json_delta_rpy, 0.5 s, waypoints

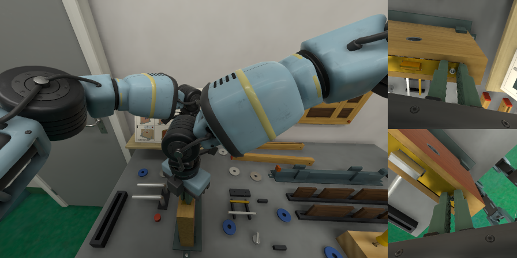R 347 31 1057, 0 0 -100, -58 -82 0, 7. L 554 33 1057, 1 0 -100, 99 -11 1, 14. Base. Head 2 35. Camera 138 4 1430, 82 3 -57, 3 -100 0

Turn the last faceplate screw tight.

{"right": {"position": {"x": -0.4, "y": -0.7, "z": -1.0}, "rotation": {"roll": 0.2, "pitch": -0.3, "yaw": 67.5}, "grip": 0.20}, "left": {"position": {"x": 0.2, "y": -0.9, "z": -3.0}, "rotation": {"roll": 0.1, "pitch": -0.1, "yaw": -67.4}, "grip": 0.00}, "base": {"forward": 0.1, "left": 0.0, "turn_left": 0.0}, "head": {"pan": 0.0, "tilt": -0.1}}
